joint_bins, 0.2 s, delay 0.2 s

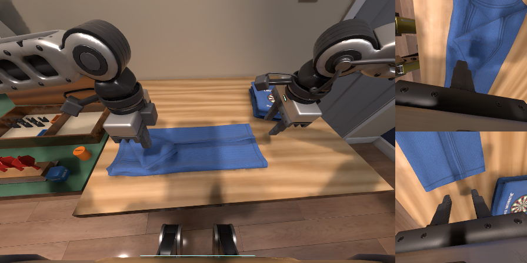R joints 121 58 -115 127 -87 77 -24, 385 -214 928, 21 1 -98, 98 1 21, 41. L joints 94 44 -82 129 99 -96 -3, 318 131 929, 0 0 -100, 100 2 0, 0. Torso joints 330. Base. Head 0 49. Camera 118 0 1200, 66 0 -75, 0 -100 0

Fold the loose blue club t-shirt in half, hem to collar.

128 128 128 128 128 128 128 94 128 128 128 128 128 128 128 0 128 128 128 123 128 128
